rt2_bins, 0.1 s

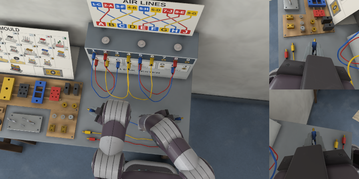R 408 -74 101, 26 -67 -69, -93 -36 0, 15. L 403 329 110, 23 68 -69, 95 -31 1, 15. Base. Camera 137 97 1487, 28 3 -96, 11 -99 0

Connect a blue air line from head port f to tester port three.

0 128 132 135 128 128 142 254 129 126 138 128 127 114 254 128 128 128
